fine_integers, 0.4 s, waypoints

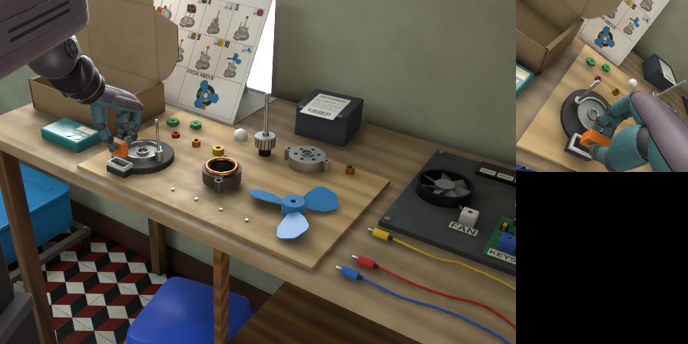R 421 24 76, 2 -1 -100, 89 -45 2, 11, tips 15 33 125, 24 58 126, 6 60 125, -10 42 56, -22 42 51. Base. Camera -455 -411 583, 84 16 -51, 20 -98 3
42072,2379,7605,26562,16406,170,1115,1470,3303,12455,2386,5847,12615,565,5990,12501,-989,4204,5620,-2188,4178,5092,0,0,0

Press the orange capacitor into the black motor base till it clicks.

42016,2451,6359,26581,16380,188,0,1675,4864,11976,2218,4939,12316,625,5411,12262,-1038,4152,5683,-2154,4180,5078,19,44,0
